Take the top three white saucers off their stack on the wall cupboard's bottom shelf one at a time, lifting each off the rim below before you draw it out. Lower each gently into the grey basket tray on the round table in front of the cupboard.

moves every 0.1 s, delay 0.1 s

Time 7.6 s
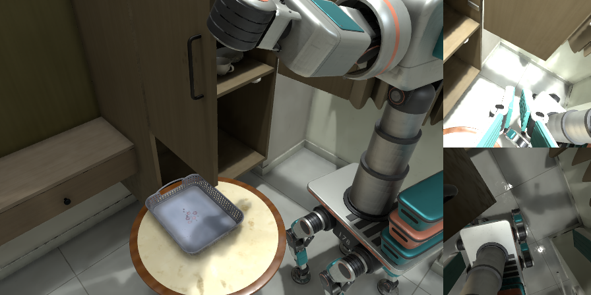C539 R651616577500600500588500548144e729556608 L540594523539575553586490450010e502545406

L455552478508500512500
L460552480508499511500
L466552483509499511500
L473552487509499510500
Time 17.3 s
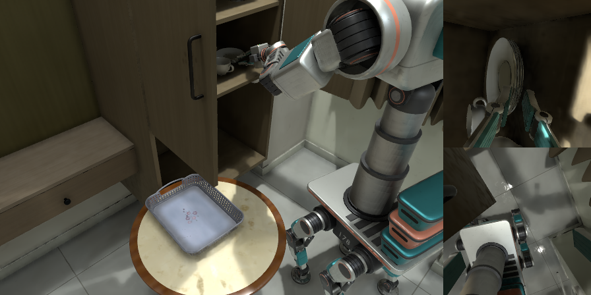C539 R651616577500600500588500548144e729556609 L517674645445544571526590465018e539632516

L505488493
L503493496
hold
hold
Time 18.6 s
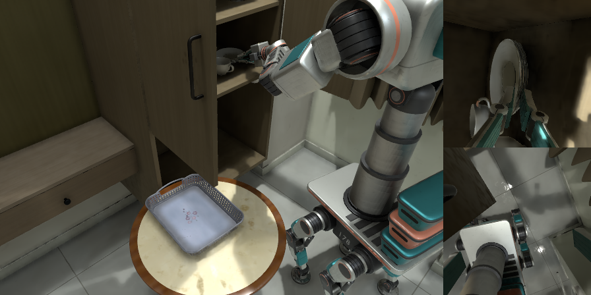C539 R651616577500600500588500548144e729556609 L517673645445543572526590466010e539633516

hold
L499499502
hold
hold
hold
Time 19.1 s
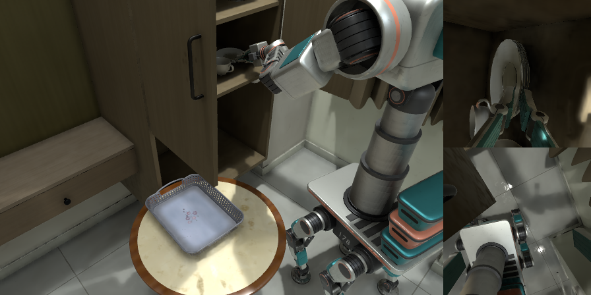C539 R651616577500600500588500548144e729556609 L516673646445543572526590466010e539631517

L500500500500499500490
hold
hold
hold
hold
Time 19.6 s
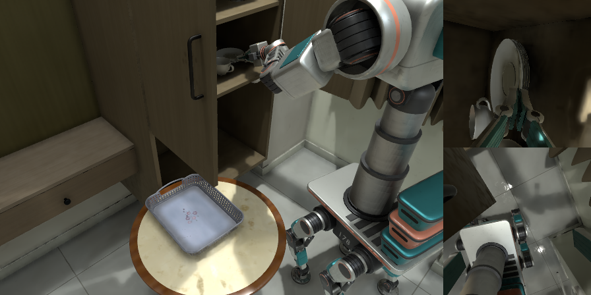C539 R651616577500600500588500548144e729556609 L516673646445543571527590466001e540631517

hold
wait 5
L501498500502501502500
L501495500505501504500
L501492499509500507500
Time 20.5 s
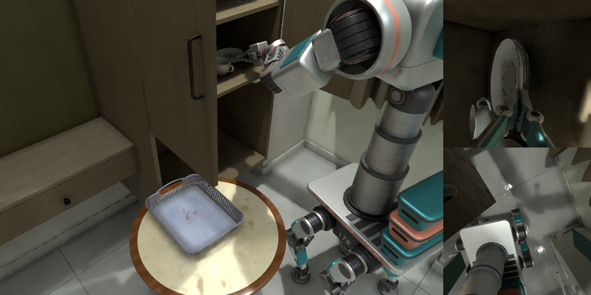C539 R651616577500600500588500548144e729556609 L516673647445543571526590466000e540631517

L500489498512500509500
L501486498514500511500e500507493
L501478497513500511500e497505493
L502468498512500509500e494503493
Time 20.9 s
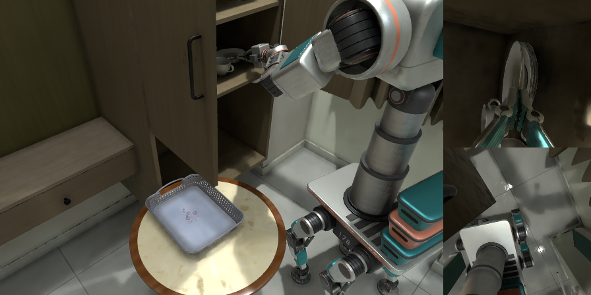C539 R651616577500600500588500548144e729556609 L516670646442530575519595476000e540634515

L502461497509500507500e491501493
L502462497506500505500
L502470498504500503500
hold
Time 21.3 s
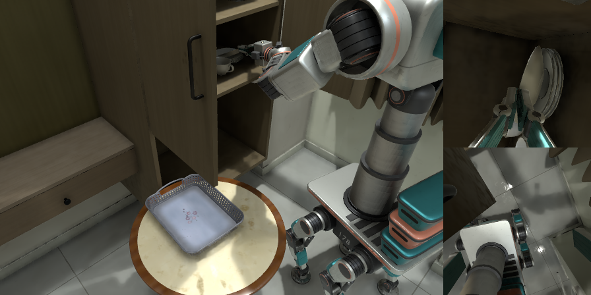C539 R651616577500600500588500548144e729556609 L517659645440516578510599487004e538634513

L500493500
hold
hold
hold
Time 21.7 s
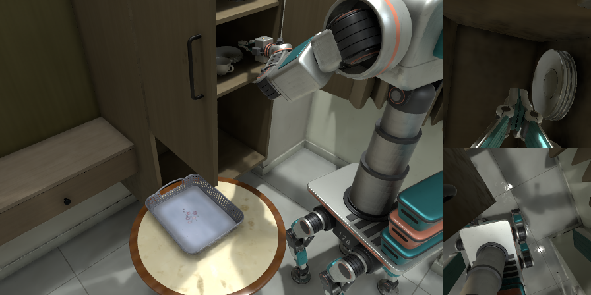C539 R651616577500600500588500548144e729556609 L517655645440514579509599489000e537634512

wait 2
L498504503497500498510
L495508506495500496500
L492513510490500493500
L489519513487500490500
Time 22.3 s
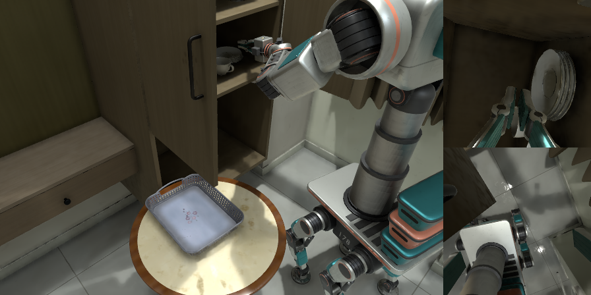C539 R651616577500600500588500548144e729556609 L517656646440517578510599487010e537634513

L487523516484500487500
L486525517483500486500
L487524517482500486500
L487522516483500487500
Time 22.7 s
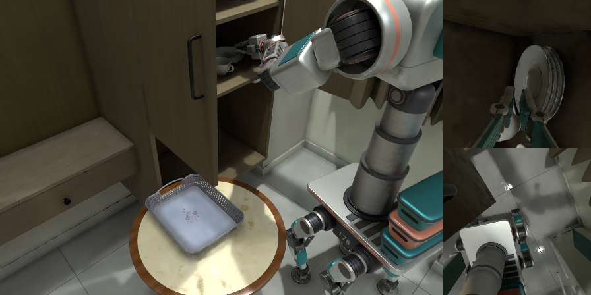C539 R651616577500600500588500548144e729556609 L513662651443536574522593472010e538628519

L490518513486500489500
L493514510490500491500
L496511505
L499509502
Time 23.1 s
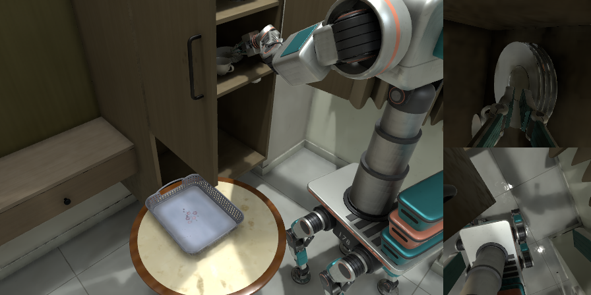C539 R651616577500600500588500548144e729556609 L509669655449554566533584457010e543618529

L501506498
L503504496
L504502494
L504502493499500500500
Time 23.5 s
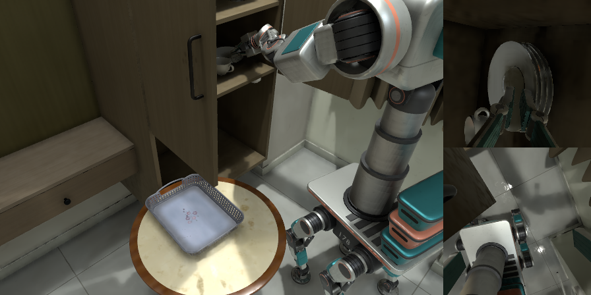C539 R651616577500600500588500548144e729556609 L509671655450557565535582455010e544616530

L504501493
L505501493
L505501493
L505501493
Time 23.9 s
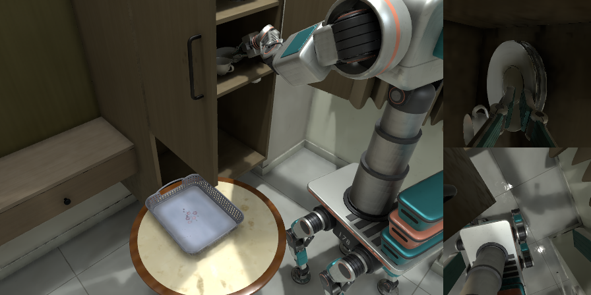C539 R651616577500600500588500548144e729556609 L511671653450557565535582455009e543619528

L505501493
L505501494
L504500496
hold
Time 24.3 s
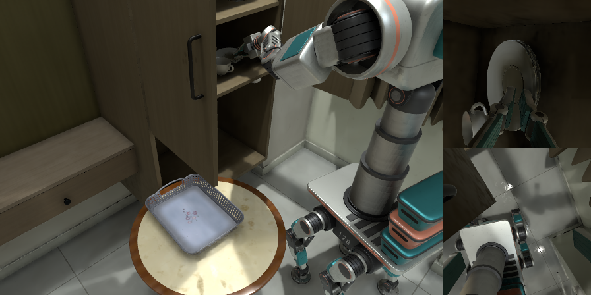C539 R651616577500600500588500548144e729556609 L512671651450557565535582455009e541622525

L501498499
L501495499
L503489496502500501500
L506485492505500503500
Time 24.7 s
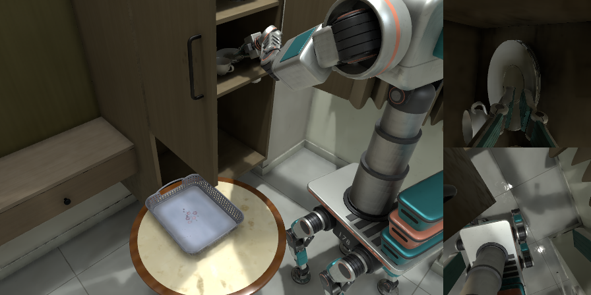C539 R651616577500600500588500548144e729556609 L513671650450557565535582455010e541623525

L510491485507500506500e488519478
L515500481508500507500e491524474
L516508479508500507500
L515510482507500505500
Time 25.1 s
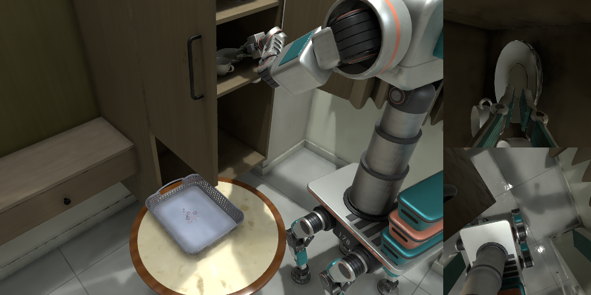C539 R651616577500600500588500548144e729556609 L515668647447551568531586460010e537628519

L510507488505500503500
hold
L501501498501500501500
hold
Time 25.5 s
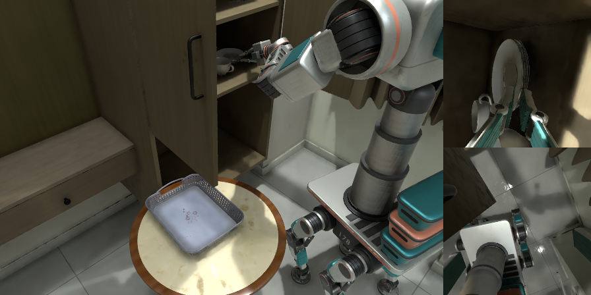C539 R651616577500600500588500548144e729556609 L519670642445544571527590465010e537634513

hold
L497505505
L494509508
L492510511
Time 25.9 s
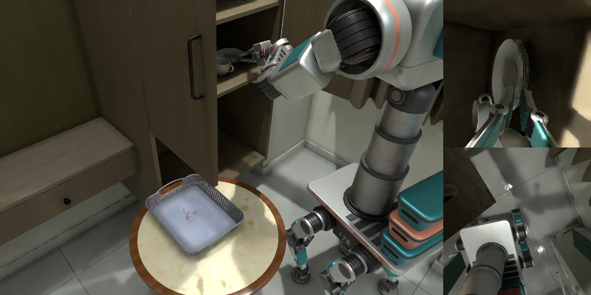C539 R651616577500600500588500548144e729556609 L519670642445544571527590465010e537634513

L493507509
L495504507
L496502505
hold
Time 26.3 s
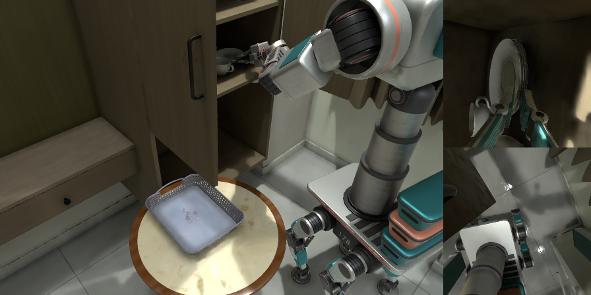C539 R651616577500600500588500548144e729556609 L517673645445544571527590465010e539632516

L498500502
hold
hold
hold
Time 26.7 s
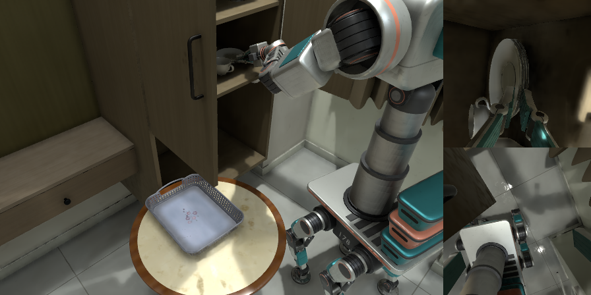C539 R651616577500600500588500548144e729556609 L516673646445544571527590465010e539631517

L500500500500500500490
hold
hold
hold
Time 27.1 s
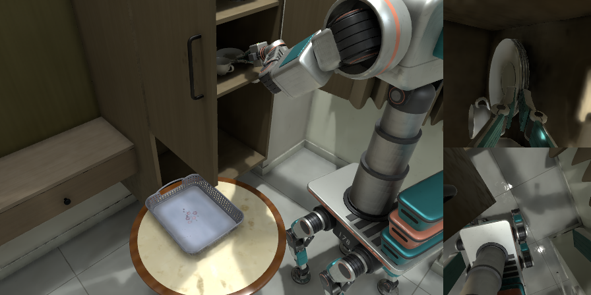C539 R651616577500600500588500548144e729556609 L516673646445544571527590465000e539631517

hold
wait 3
L500499500
L500498500
L501496499
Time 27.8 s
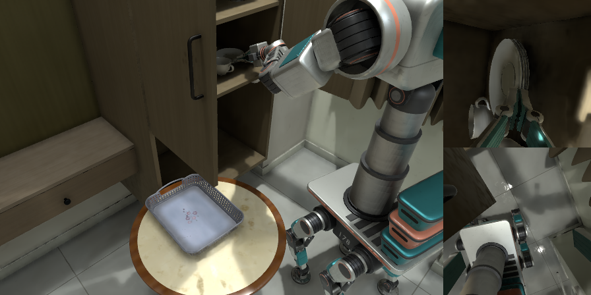C539 R651616577500600500588500548144e729556609 L516673646445544571527590466000e539631517

L502496498
L503496497
L503498496
L503499496
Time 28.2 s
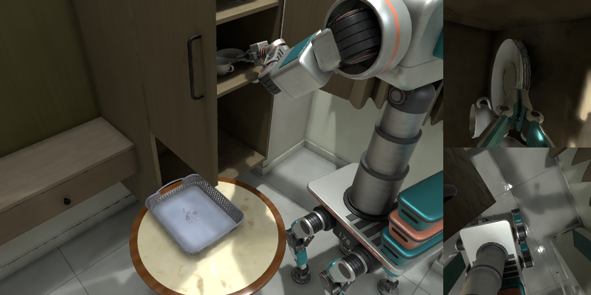C539 R651616577500600500588500548144e729556609 L517672645445544571527590465000e539631516

L502501497
hold
L501502500
hold
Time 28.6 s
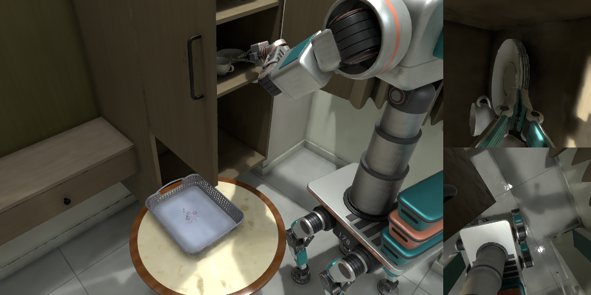C539 R651616577500600500588500548144e729556609 L517672644445544571527590466000e538632515

hold
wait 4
L501500499
hold
hold
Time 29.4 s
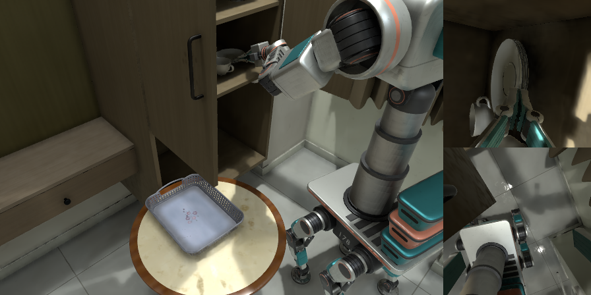C539 R651616577500600500588500548144e729556609 L517672645445544571527590466000e539632516

hold
hold
L500500500500500500510
L500500500500500500504
hold
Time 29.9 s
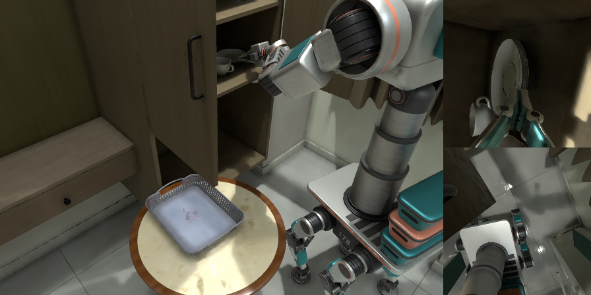C539 R651616577500600500588500548144e729556609 L518672644445544571527590466003e538633515

hold
hold
hold
L501502503500497500508
L502503505500495500500
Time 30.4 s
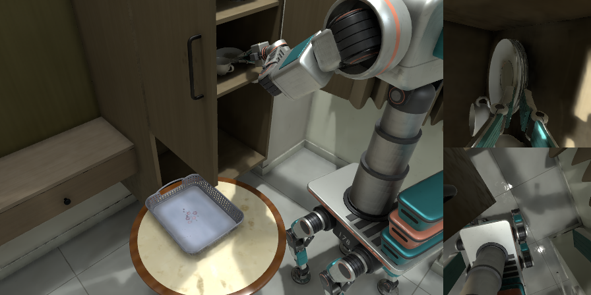C539 R651616577500600500588500548144e729556609 L518672644445544571527590466010e538633515

L502505508500493500500
L500505509499493500500
L497505508
L496505507
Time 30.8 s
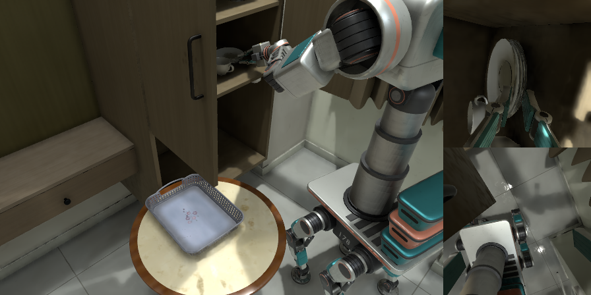C539 R651616577500600500588500548144e729556609 L518674646441544568529590467018e544631520

L497506504500499500500
L498506502
L501505500
hold
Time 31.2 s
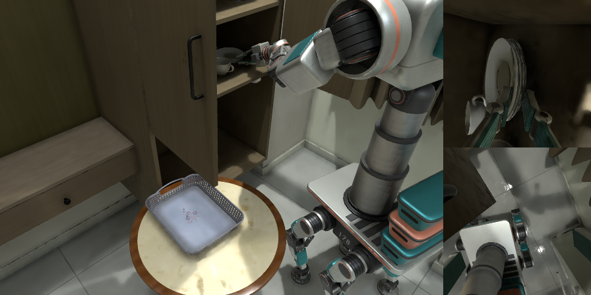C539 R651616577500600500588500548144e729556609 L517676648439544566530590468018e547628523

L502503497
L503502496
L503501496
L504500496
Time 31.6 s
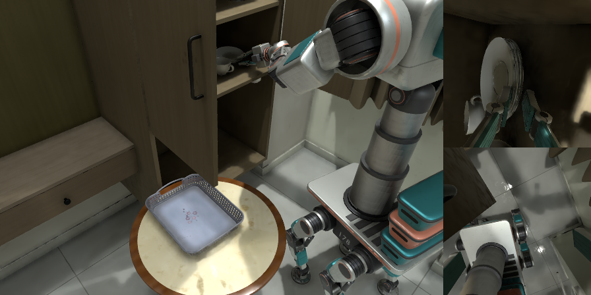C539 R651616577500600500588500548144e729556609 L518676648439544566530590468018e547629523

hold
L502498498
L502493496
L502489492
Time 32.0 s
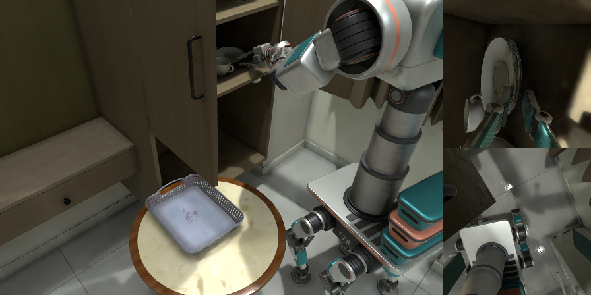C539 R651616577500600500588500548144e729556609 L519676647439544566530590468018e547630521

L502485488
L501484486
L501488489
hold
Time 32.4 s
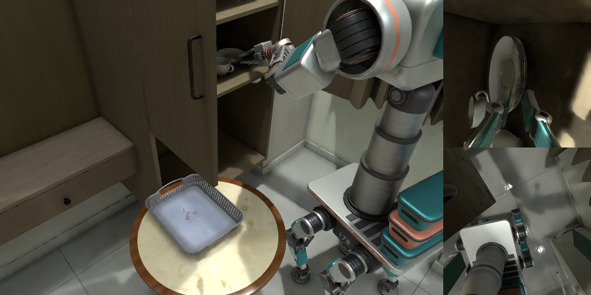C539 R651616577500600500588500548144e729556609 L519672643439544566530590467018e544633518

hold
L500499500
hold
hold
hold
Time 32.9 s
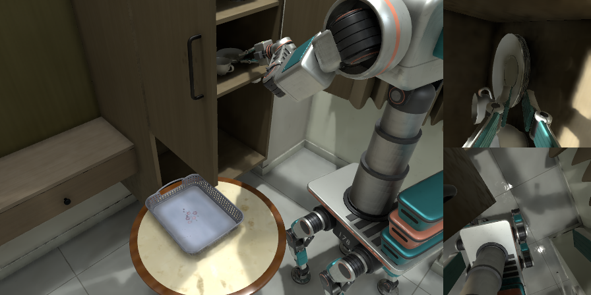C539 R651616577500600500588500548144e729556609 L519670642439544566530590468018e543634516

L499502502500500500492
L498504504
L496506505
L496506506
L495505506
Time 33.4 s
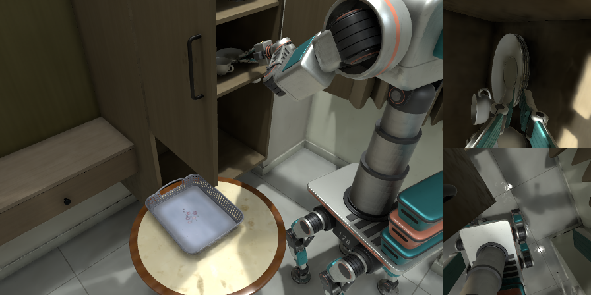C539 R651616577500600500588500548144e729556609 L519671643439544566530590467010e543633517

L495504507
L495503506
L495502505
L497500503501499499500
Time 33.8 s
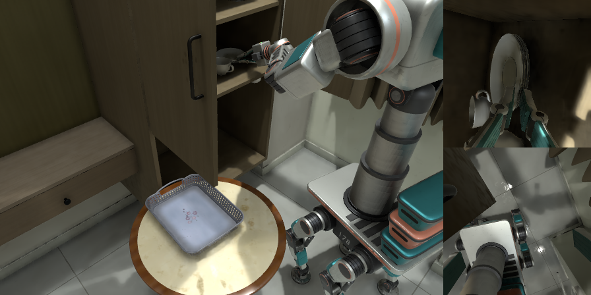C539 R651616577500600500588500548144e729556609 L517673645439544566530590468010e544632519

L498497502502499497500
L498494502499498493500
L497491502494499490500
L496490503492501488500
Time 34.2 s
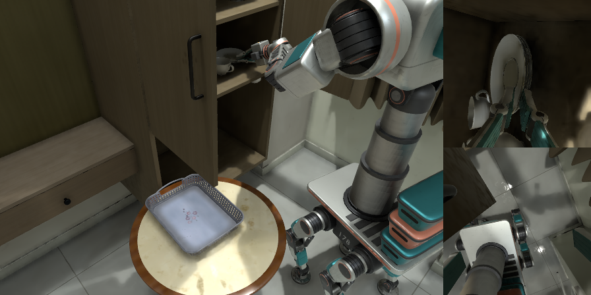C539 R651616577500600500588500548144e729556609 L516673646440545566533589469010e544631520

L497491503493505488500
L497495502498510488500
L496497500503515489500e465502479
L496500499507519489500e459504471
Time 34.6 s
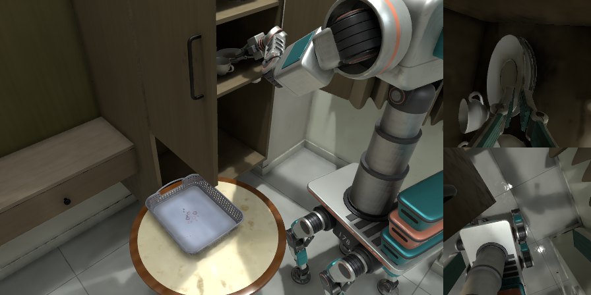C539 R651616577500600500588500548144e729556609 L515670647449557564542582461010e541628521

L496501499509521491500e458502470
L497501500508521494500
L498500500506519497500
L499500500504514499500
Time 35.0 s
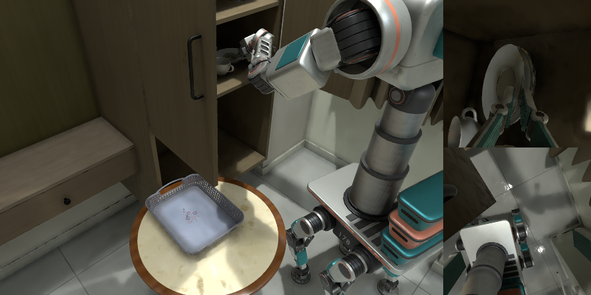C539 R651616577500600500588500548144e729556608 L514670647470556577542580458010e528629512

L499499500
hold
hold
hold
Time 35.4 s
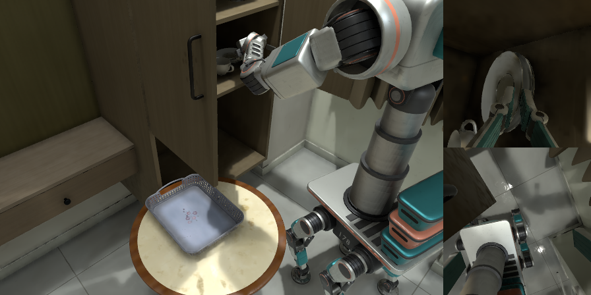C539 R651616577500600500588500548144e729556609 L514670647480554582538581456010e523627509

hold
Le494493502
Le489486503
Le485480504
Le484477505
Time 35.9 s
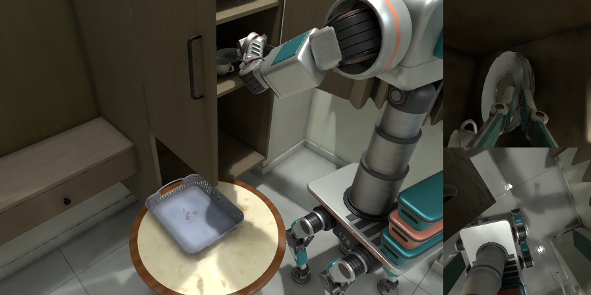C539 R651616577500600500588500548144e729556609 L514670647480554582538581456010e521625509

Le485476505
Le486476506
L500500500e488476507
Le489475508
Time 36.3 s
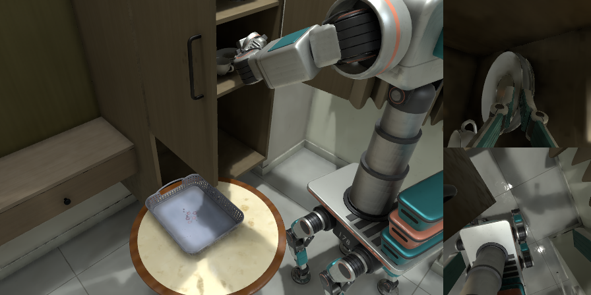C539 R651616577500600500588500548144e729556609 L514670647480553582538582456010e517618511

L500499500500501502505
L500497501500503506500e495486504
L500496500501506511500
L501496500502507516500
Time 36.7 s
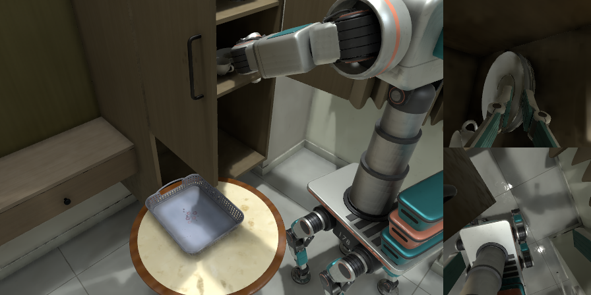C539 R651616577500600500588500548144e729556609 L514670647480553582536582456015e514612513

L501496500502507518500
L502497500501505520500
L502497501500501519500
L503499502498495517500
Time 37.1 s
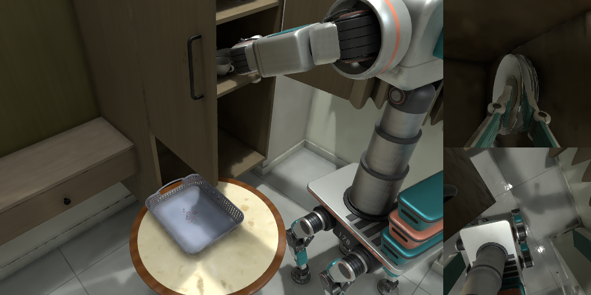C539 R651616577500600500588500548144e729556609 L514668647477547585516588455015e514613512

L502500503497489514500
L503500503496486512500
L502501503495484511500
L502501502495483511500
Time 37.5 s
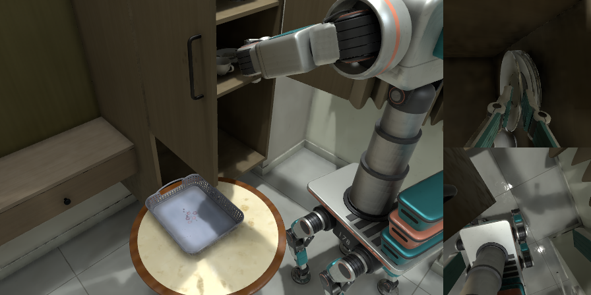C539 R651616577500600500588500548144e729556609 L514668648462544581505589454015e520615516

L502501503495483510500
L502502503495484510500
L501501503496484509500
L501501502497484507500
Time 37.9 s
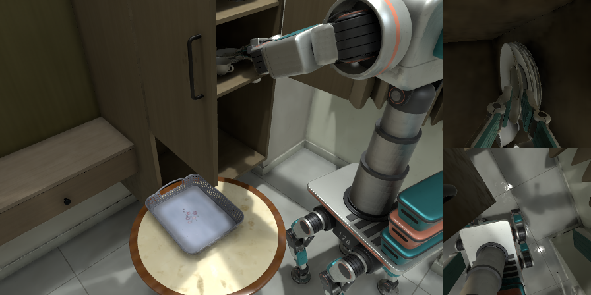C539 R651616577500600500588500548144e729556609 L515669648443543570503586450015e533617524

L501500502500484504500
L501499502504484498500
L500498501507485494500e537486519
L500498500509487491500
